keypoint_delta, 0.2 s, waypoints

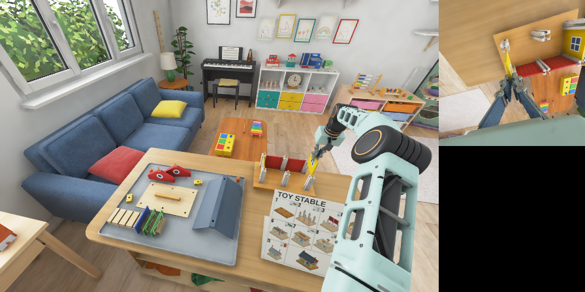R 481 596 645, 4 98 20, -98 0 21, 5. Base. Camera 810, 0 63 77, 100 0 0

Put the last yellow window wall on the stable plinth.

R500511500496500501504500499 B500500500
